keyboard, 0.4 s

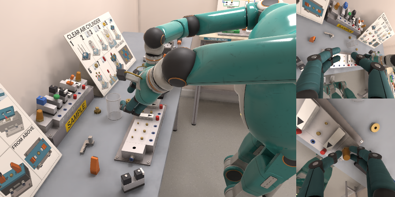R 16 523 867, -2 100 1, -58 -2 82, 18, tips 0 -18 145, 12 17 147, -12 17 146. L -49 351 573, -47 65 60, 19 -59 78, 26, tips 0 22 145, 12 -21 146, -12 -20 146. Base. Camera 1438, 0 53 85, 100 0 0

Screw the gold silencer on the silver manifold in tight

R> d1 w1 i1 q45 z3 thumb 0 -1 0
